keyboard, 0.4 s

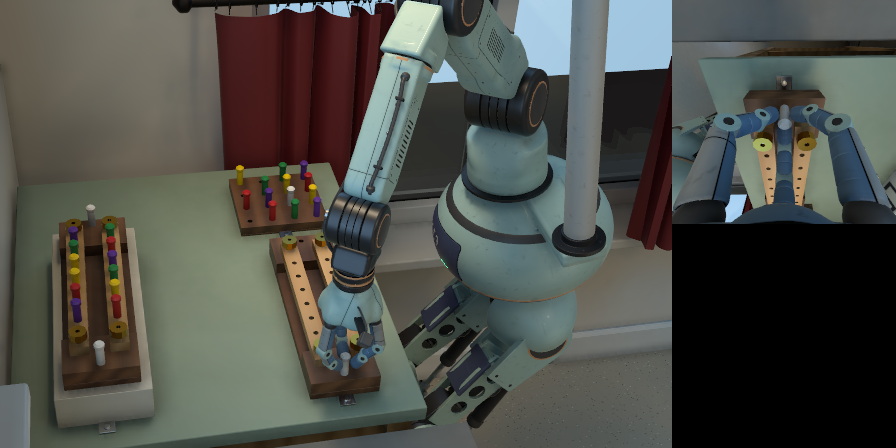R 74 1089 1154, -1 100 0, -95 -1 30, 15, tips 0 -16 146, 14 8 146, -12 8 146. Base. Camera 1155, 3 59 81, 100 -5 0

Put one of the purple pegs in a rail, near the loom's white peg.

> a6 r36 w42 q1 z10 thumb 0 -1 1 middle 0 -1 0
